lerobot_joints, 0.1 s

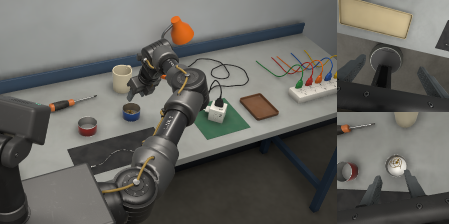R joints 103 52 -113 59 -57 16 92, 678 -536 977, 41 12 -90, 21 -98 -3, 47. L joints 132 -1 -108 96 -66 40 -171, 457 -5 1137, 0 0 -100, 0 -100 0, 110. Torso joints 725. Camera -533 23 2020, 66 -39 -64, -44 -89 8
{"right_j1.pos": 102.6, "right_j2.pos": 51.7, "right_j3.pos": -113.0, "right_j4.pos": 59.1, "right_j5.pos": -56.7, "right_j6.pos": 16.1, "right_j7.pos": 91.5, "right_grip.pos": 43, "left_j1.pos": 132.3, "left_j2.pos": -0.9, "left_j3.pos": -108.5, "left_j4.pos": 96.0, "left_j5.pos": -65.9, "left_j6.pos": 40.1, "left_j7.pos": -171.3, "left_grip.pos": 100, "t1.pos": 725.3}

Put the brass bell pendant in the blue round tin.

{"right_j1.pos": 106.9, "right_j2.pos": 55.0, "right_j3.pos": -111.9, "right_j4.pos": 65.1, "right_j5.pos": -61.4, "right_j6.pos": 14.4, "right_j7.pos": 92.6, "right_grip.pos": 79, "left_j1.pos": 132.3, "left_j2.pos": -0.9, "left_j3.pos": -108.5, "left_j4.pos": 95.9, "left_j5.pos": -65.9, "left_j6.pos": 40.1, "left_j7.pos": -171.4, "left_grip.pos": 100, "t1.pos": 725.2}
